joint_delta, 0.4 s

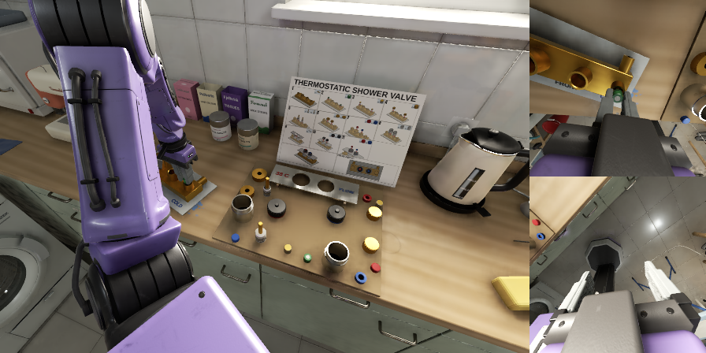R joints 152 65 58 127 -16 -119 97, 353 -235 268, 0 0 -100, 0 -100 0, 94. L joints 160 24 -57 112 19 -44 -33, 268 594 84, 0 0 -100, 36 -93 0, 19. Torso joints 767. Base. Head 47 46. Camera 105 59 604, 47 51 -72, 74 -68 0

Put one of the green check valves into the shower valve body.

L486509504499509515485491 B500500500
